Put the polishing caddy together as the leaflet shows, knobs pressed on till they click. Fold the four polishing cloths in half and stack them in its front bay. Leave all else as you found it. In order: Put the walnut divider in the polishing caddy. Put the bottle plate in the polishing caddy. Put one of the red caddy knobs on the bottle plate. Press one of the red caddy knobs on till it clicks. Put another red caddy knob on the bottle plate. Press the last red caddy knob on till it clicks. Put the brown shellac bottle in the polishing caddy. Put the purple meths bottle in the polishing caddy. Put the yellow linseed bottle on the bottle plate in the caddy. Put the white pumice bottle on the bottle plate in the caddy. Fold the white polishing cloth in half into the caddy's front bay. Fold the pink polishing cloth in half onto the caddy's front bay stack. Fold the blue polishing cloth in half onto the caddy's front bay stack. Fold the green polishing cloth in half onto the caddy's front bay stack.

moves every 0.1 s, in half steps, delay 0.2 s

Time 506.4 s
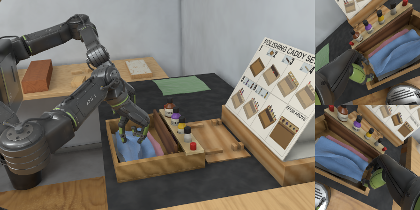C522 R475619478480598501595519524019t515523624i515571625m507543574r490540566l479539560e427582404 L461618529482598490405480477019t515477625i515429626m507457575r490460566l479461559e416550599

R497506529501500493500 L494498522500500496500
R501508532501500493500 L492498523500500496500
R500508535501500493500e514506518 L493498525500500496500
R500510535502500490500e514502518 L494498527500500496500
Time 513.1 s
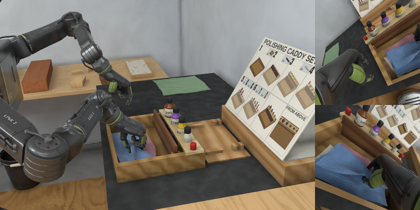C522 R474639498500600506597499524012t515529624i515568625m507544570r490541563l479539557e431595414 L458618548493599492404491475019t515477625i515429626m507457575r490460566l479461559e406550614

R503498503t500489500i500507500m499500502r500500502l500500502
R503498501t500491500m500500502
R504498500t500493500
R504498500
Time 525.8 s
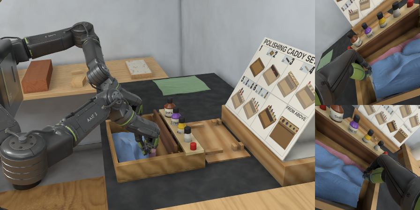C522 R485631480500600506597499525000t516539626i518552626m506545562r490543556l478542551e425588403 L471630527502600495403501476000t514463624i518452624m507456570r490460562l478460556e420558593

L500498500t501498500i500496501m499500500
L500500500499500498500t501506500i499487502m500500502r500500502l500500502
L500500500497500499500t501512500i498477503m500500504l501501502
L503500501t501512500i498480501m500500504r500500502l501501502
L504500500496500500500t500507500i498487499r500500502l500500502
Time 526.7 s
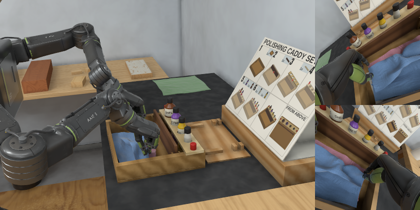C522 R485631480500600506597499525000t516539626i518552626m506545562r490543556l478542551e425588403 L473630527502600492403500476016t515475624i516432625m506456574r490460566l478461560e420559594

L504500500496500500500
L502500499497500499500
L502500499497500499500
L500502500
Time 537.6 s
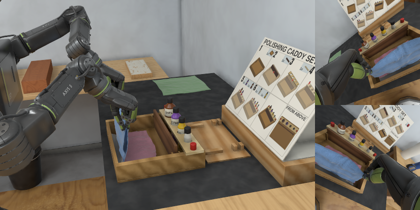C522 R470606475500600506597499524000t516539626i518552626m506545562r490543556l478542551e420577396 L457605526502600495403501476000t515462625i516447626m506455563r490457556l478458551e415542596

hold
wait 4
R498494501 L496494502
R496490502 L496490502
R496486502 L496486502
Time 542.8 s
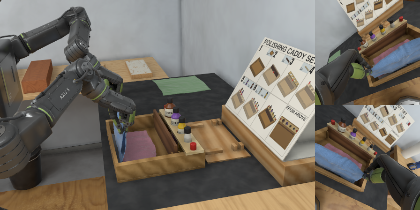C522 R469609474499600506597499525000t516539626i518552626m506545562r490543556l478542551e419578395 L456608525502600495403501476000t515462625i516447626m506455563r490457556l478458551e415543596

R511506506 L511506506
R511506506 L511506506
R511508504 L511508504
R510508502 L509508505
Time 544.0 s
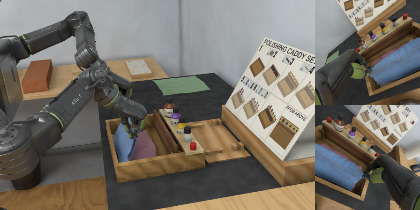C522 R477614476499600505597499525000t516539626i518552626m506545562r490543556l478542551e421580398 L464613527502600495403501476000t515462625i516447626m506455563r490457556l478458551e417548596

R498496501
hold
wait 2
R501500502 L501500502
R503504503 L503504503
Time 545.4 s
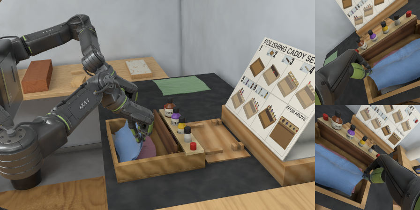C522 R482619477499600506597499525000t516539626i518552626m506545562r490543556l478542551e423582400 L469618528502600495403501476000t515462625i516447626m506455563r490457556l478458551e418551596

R511512506 L511510506
R511510504 L511510506
R510510502 L511510504
R508508503 L508510503
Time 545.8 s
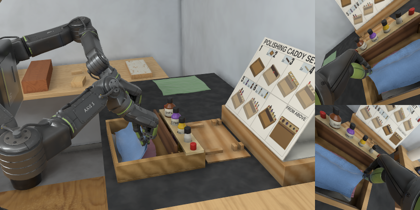C522 R485622478500600506597499525000t516539626i518552626m506545562r490543556l478542551e425584402 L472621529502600495403501476000t515462625i516447626m506455563r490457556l478458551e418553596

R506506504 L506508504
R504504505 L503504503
L501500502
hold
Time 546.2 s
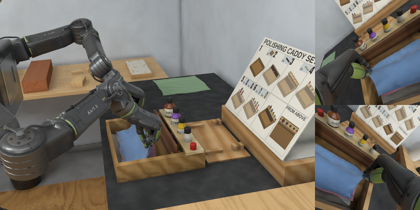C522 R487624479499600506597499525000t516539626i518552626m506545562r490543556l478542551e425585403 L474623530502600495403501476000t515462625i516447626m506455563r490457556l478458551e419555595

R498498501
hold
L499500503
R501500502 L499502503
R503502503501500497500 L502504504501500497500
R503506503 L504506505
R503506503501500497500 L504506505501500497500
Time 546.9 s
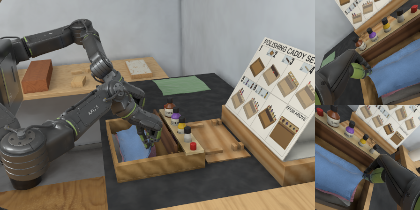C522 R488625479500600506597499525000t516539626i518552626m506545562r490543556l478542551e426585403 L474624530503600495403501476000t515462625i516447626m506455563r490457556l478458551e419555595

R502506506500500496500 L503506503500500496500
R502506506 L503506503
R504506505501500497500 L502508506501500497500
R506506504501500497500 L504506505501500497500
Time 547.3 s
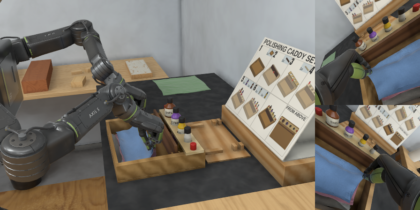C522 R489627479502600506597496525000t516539626i518552626m506545562r490543556l478542551e426586404 L476626530505600495403504476000t515462625i516447626m506455563r490457556l478458551e419557595

R504506505500500496500 L504506505500500496500
R503506503500500496500 L504506505
R502508504500500496500 L502508506500500496500
R504508505 L503508503
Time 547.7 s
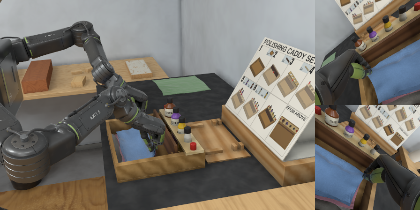C522 R491629480504600507597494525000t516539626i518552626m506545562r490543556l478542551e425587404 L477628531507600496403506476000t515462625i516447626m506455563r490457556l478458551e419558595

R504506505501500497500 L503508503501500497500
R503506503500500496500 L503506503500500496500
R503508503500500496500 L503506503500500496500
R502508506501500497500 L502508506
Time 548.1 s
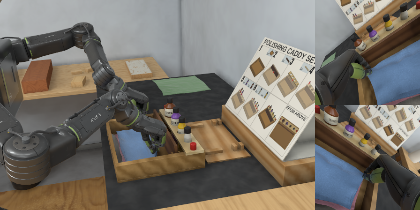C522 R492631481507599508597492525000t516539626i518552626m506545562r490543556l478542551e425589404 L479630532509599497403508476000t515462625i516447626m506455563r490457556l478458551e420559595

R504506505501500497500 L502508506501500497500
R503506503500500496500 L502508506500500496500
R502508504 L503508503500500496500
R502508504501500497500 L503508503501500497500
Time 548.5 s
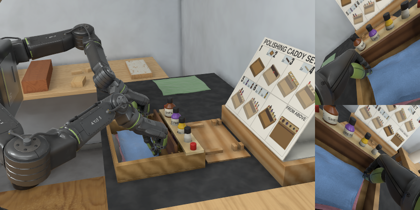C522 R493633481509599508596489525000t516539626i518552626m506545562r490543556l478542551e425590405 L480632532512599497404511476000t515462625i516447626m506455563r490457556l478458551e420561595

R501506502501500497500 L502506504501500497500
R501506502501500497500 L502506504
R501506502 L501506502
R501506502 L499506503501500497500
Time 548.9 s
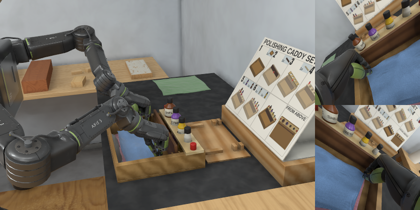C522 R494635482511599509596487525000t516539626i518552626m506545562r490543556l478542551e425591405 L481634533514599497404513476000t515462625i516447626m506455563r490457556l478458551e420562594

R501502502499500498500 L499504503
R499500503
hold
hold
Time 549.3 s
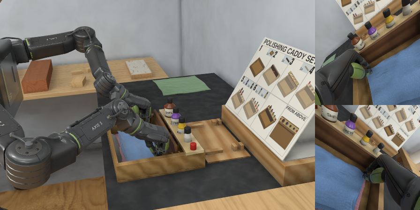C522 R495636482512599509596486525000t516539626i518552626m506545562r490543556l478542551e425592405 L482635533515599498404514476000t515462625i516447626m506455563r490457556l478458551e420563594

hold
R498496501t500512496i500490497m500499502r500500501l500499501 Lt501489496i502510496m500500501r500501501l501501501
Rt500502498i499500499m500499506r500497503l500500503 Lt500498498i500500499m500501505r500501502l501502503
Rt500493499i498509500m500499510r500498506l501498507 Lt500507499i499491499m500500506r500503506l501502507
Rt500490499i498511499m500501507l501499504 Lt500510500i499489500m500501505r500502506l500501504
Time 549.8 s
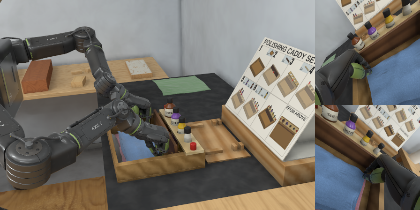C522 R495636482512599509596486525000t515539625i516554626m506544565r490542557l478541552e425592405 L481635533515599498404514476000t515461625i516446626m506456565r490458557l479459552e420563594

Rt500490499i498511499m500500502r500500503l500499502 Lt500510500i499489500m500502505
Rt500495500i499506500m500500502r500500502l500500502 Lt500505500i499495500m500501504r500500502l500500502
Ri500502500m500499503r500500502 Lt500501500r500500502
Rm500500502r500500502 Lm500499502r500500502
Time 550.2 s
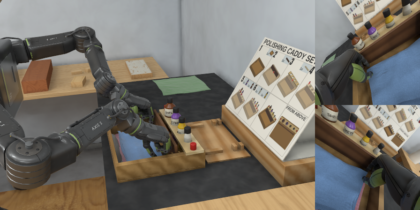C522 R495636482512599509596486525010t515529624i515564625m506544572r490540562l478540557e425592405 L481635533515599498404514476010t515471624i515436625m506457572r490460563l478460557e420563594

Rm500500501r500500502 Lr500500502l500500502
Rr500500502l500499501 L496496502r500500502
R496496502
R496494502 L498494501
Rl501500500
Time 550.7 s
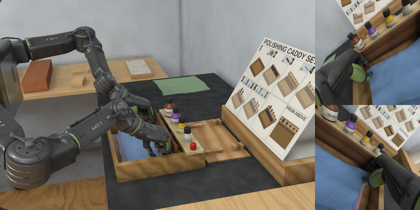C522 R495636482512599509596486525010t515529624i515565625m506544574r490540566l478539559e425592405 L481635533515599498404514476010t515471624i515435625m506457574r490460566l478460559e420563594

Ll501501500
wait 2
R498492501 L497494503
R498488501 L496488502
R498484501501500502500 L496484502499500503500
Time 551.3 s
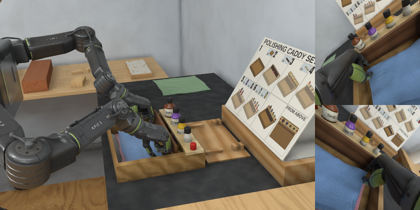C522 R495636482512599509596486525010t515529624i515565625m506544574r490540566l479539559e425592405 L481635533515599498404514476010t515471624i515435625m506457574r490460566l479461560e420562594

R496482502 L498482501
R496478502499500503500 L499478503e499484498
R496476502 L496474502499500503500e497478499
R496472502499500503500e507484501 L496474500
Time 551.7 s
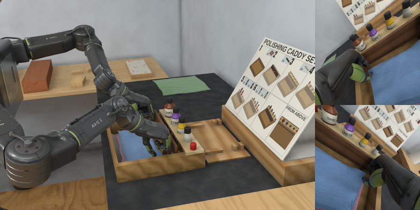C522 R494633482511599509596487525010t515529624i515565625m506544574r490540566l479539559e426590405 L481632533514599498404513476010t515471624i515435625m506457574r490460566l479461560e420560595

R494470501 L496472500499500503500
R496468500500500504500 L494468502499500503500
R494470501498500505500 L494468502498498505500
R494466501498500505500 L494468501498500505500
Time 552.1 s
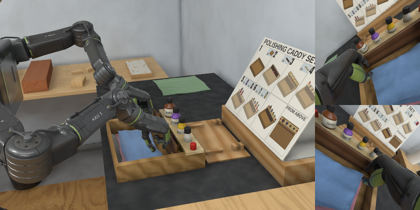C522 R494627482509599508596489525010t515529624i515565625m506544574r490540566l479539559e427587405 L481626533512599497403511476010t515471624i515435625m506457574r490460566l479461560e419556595

R492468501498500505500 L494470501498500505500
R493470499500500504500 L492470501498500505500
R493472499500500504500 L492472501500500504500
R494476501500500504500 L494476501500500504500
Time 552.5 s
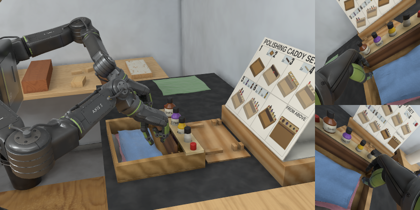C522 R493621481505600507597493525010t515529624i515565625m506544574r490540566l479539559e428584405 L480620533508600496403506476010t515471624i515435625m506457574r490460566l479461560e418552596

R494480502 L496482500
R496488502499500503500 L496490502
hold
hold
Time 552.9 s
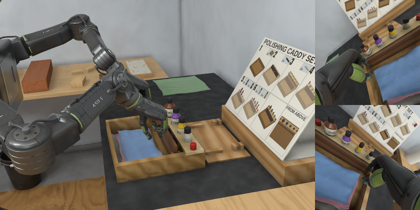C522 R492617481502600507597496525010t515529624i515565625m506544574r490540566l479539559e428583406 L479616533505600496403504476010t515471624i515435625m506457574r490460566l479461560e417550596

hold
B500503500
B500511500
B500523501
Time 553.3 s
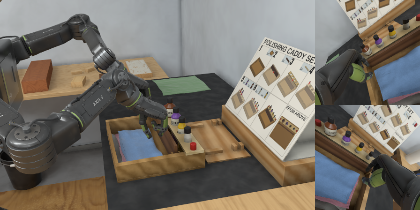C522 R492617481502600507597497525010t515529624i515565625m506544574r490540566l479539559e429583406 L479616533505600496403504476010t515471624i515435625m506457574r490460566l479461560e417550596

L498498510498500501500 B500535502
B500545502
B500554502
B500561502
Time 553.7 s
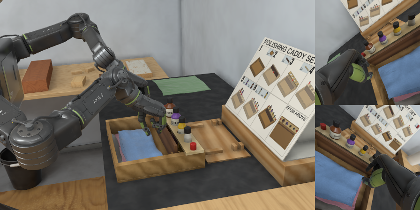C522 R490617492502600507597497525010t515529624i515565625m506544574r490540566l479539559e427583420 L476616544505600496403503475010t515471624i515435625m506457574r490460566l479461560e414550611

B500564502
B500565502
B500564502
B500561503
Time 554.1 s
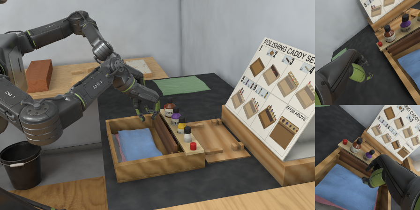C522 R484617519502600506597497525010t515529624i515565625m506544574r490540566l479539559e421583447 L471616571505600495403503475010t515471624i515435625m506457574r490460566l479461560e408550637

L497498497 B500557502
B500549502
B500540501
B500529501
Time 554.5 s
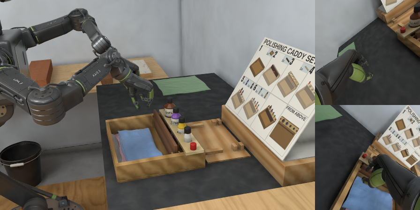C522 R479617546502600506596497526010t515529624i515565625m506544574r490540566l479539559e416583471 L465616597505600495403503474010t515471624i515435625m506457574r490460566l479461560e402550661

B500517501
B501507501
B507508500
B517516500
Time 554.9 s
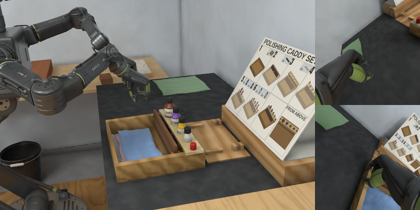C522 R477616557502600506596497526010t515529624i515565625m506544574r490540566l479539559e415583480 L462616609505600495404503474010t515471624i515435625m506457574r490460566l479461560e400550670

B527527500
L503502518 B534537501
B539543501
B542544500
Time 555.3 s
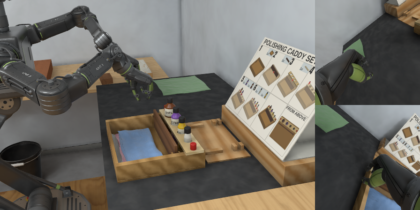C522 R483617565502600507596496526010t515529624i515565625m506544574r490540566l479539559e423583493 L468616616505600496404504474010t515471624i515435625m506457574r490460566l479461560e407550683

B541542500
B536537500
B530531500
B521522500
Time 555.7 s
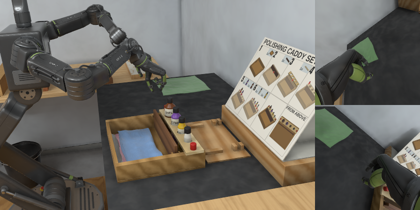C522 R497617589501600506596497527010t515529624i515565625m506544574r490540566l479539559e436583514 L482616641504600495404503473010t515471624i515435625m506457574r490460566l479461560e420550704

B511511501
hold
hold
hold
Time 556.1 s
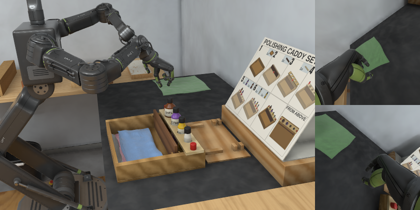C522 R502617599501600506596497527010t515529624i515565625m506544574r490540566l479539559e440583521 L488616651505600495404503473010t515471624i515435625m506457574r490460566l479461560e425550712

hold
hold
hold
hold
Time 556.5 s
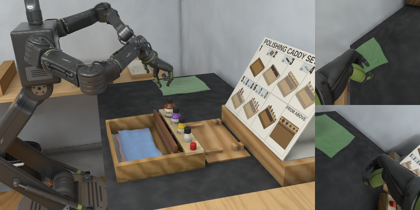C522 R502617597502600507596497527010t515529624i515565625m506544574r490540566l479539559e440583521 L487616649505600496404503474010t515471624i515435625m506457574r490460566l479461560e425550711

hold
hold
R499498503t500498500i500502500 L499498503t500501500i500499500
R503498512500498500500t500491500i500509500 L504500514500498500500t500509500i500491500
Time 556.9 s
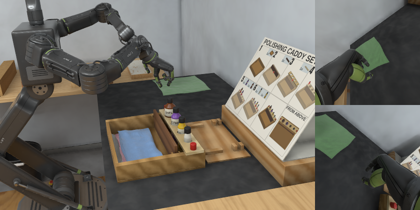C522 R502617598502600507596497527010t515529624i515565625m506544574r490540566l479539559e440583521 L487616649505600495404503473010t515471624i515435625m506457574r490460566l479461560e425550711

R509498522 L510500524
R514500529 L515500530
R516500532 L518500536
R518500538 L520502542
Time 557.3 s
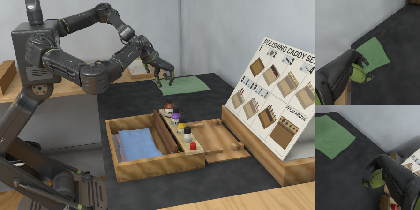C522 R503617601501600507596497528022t515521624i515573625m506544574r490540566l479539559e443583525 L489616652505600495404503473022t515479625i515428625m506456574r490460566l479461560e424551713

R520502542500502500500 L523502543500502500500
R523504544 L524502546
R524504546498502501500 L526502550500502500500
R525504548 L528506551
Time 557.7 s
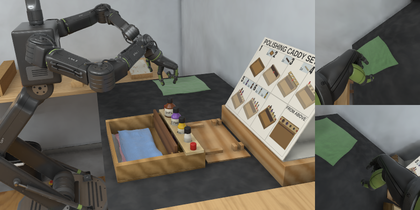C522 R508618609501600507596497527024t515520624i515574625m506544574r490540566l479539559e448585533 L494617661504600495404503473023t515480624i515426625m506456574r490460566l479461560e422552718

R525506548 L529508553
R527510547500502500500 L527510554498502501500
R527512547 L526510552
R524514546 L528514549
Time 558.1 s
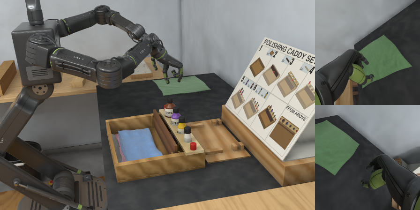C522 R514619619500600506597498526024t515520624i515574625m506544574r490540566l479539559e453585545 L501619672504600495403502474023t515480624i515426625m506456574r490460566l479461560e420555721

R523516544 L525516548
R524518542 L524518546
R522520541500502500500 L523520543
R521522539 L519522540
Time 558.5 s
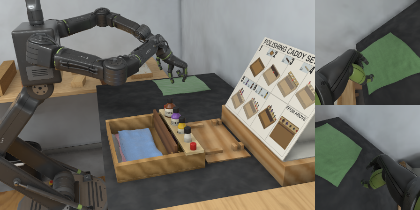C522 R520623629500600506597498525024t515520624i515574625m506544574r490540566l479539559e456587556 L507622682503600494403502475023t515480624i515426625m506456574r490460566l479461560e419559723

R519522535 L518522538502502499500
R518520532 L518520536
R517520530 L518520532500500500500
R514518527 L515518526
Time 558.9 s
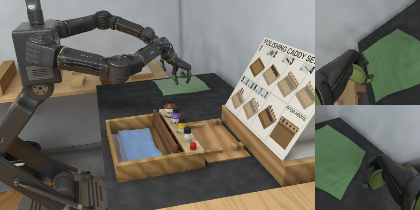C522 R525628637500600506597499525024t515520624i515574625m506544574r490540566l479539559e457588566 L512628691503600495403502476023t515480624i515426625m506456574r490460566l479461560e420563724

R512516523 L513516525
R510514518 L509512520
R506510515 L507510517
R503506507 L504504509
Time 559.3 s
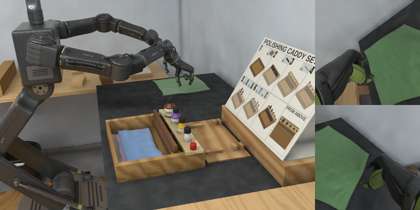C522 R529632643500600506597499525024t515520624i515574625m506544574r490540566l479539559e457588574 L516632697503600494403502475023t515480624i515426625m506456574r490460566l479461560e420566723

R501500502
hold
hold
hold
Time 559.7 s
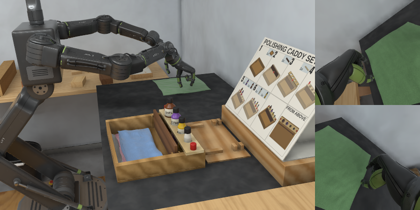C522 R530634645500600506597498525024t515520624i515574625m506544574r490540566l479539559e457589576 L517633699503600494403502475023t515480624i515426625m506456574r490460566l479461560e421567723

hold
hold
R498498496 L498496496
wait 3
R497500499 L499500498
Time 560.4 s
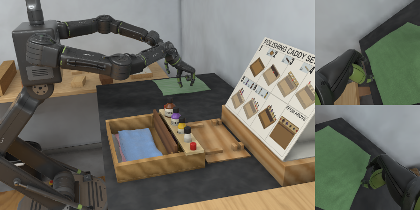C522 R530634644500600506597498525024t515520624i515574625m506544574r490540566l479539559e456589575 L517633699503600494403502475023t515480624i515426625m506456574r490460566l479461560e421567722

R500504500 L498504496
R500508500e501496508 L499508494
R498508501 L500510496
R500508500 L500510496
R501510502 L500510496
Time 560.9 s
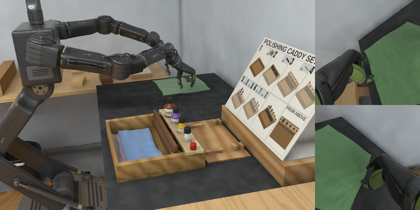C522 R530636645500600506597498525024t515520624i515574625m506544574r490540566l479539559e457588576 L517635698503600494403502475023t515480624i515426625m506456574r490460566l479461560e421568722

R501510502 L502510495
R500510500 L502510495
R500510500 L502510495
R500510500 L500510496
